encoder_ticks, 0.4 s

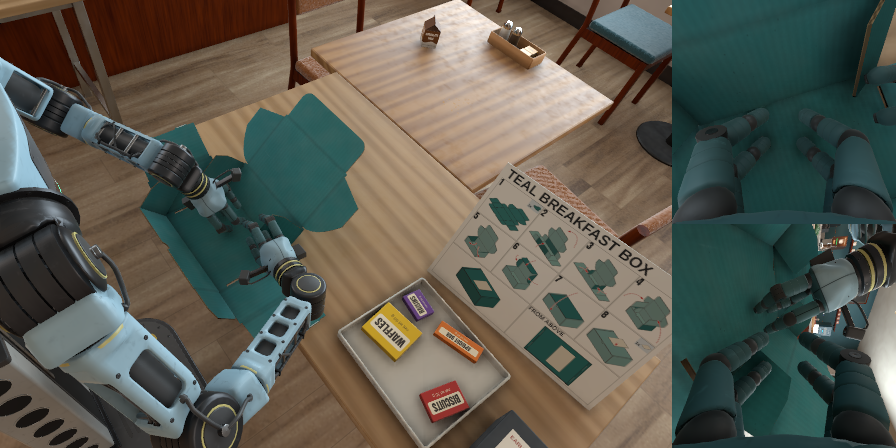R joints 9 39 -35 88 120 -56 -98, 420 -76 73, 10 96 -25, 3 25 97, 30, tips 19 -23 131, 19 23 131, -19 23 131, -19 -23 131. L joints 24 25 -66 111 10 -80 141, 411 18 27, 45 -14 -88, -30 -95 0, 30, tips 18 23 131, 19 -23 131, -19 -23 132, -19 23 131. Torso joints 732. Base. Camera 122 -582 899, 44 41 -80, 78 -61 11
2155,2496,1651,3052,3417,1409,939,30,19,-23,131,19,23,131,-19,23,131,-19,-23,131,2319,2328,1302,3307,2166,1143,3657,30,18,23,131,19,-23,131,-19,-23,132,-19,23,131,732,0,0,2048

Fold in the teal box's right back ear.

2132,2573,1711,3008,3503,1314,874,30,19,-23,132,19,23,131,-19,24,131,-19,-23,131,2316,2328,1299,3296,2161,1157,3658,29,18,23,132,19,-23,131,-19,-23,132,-19,23,132,731,0,0,2048
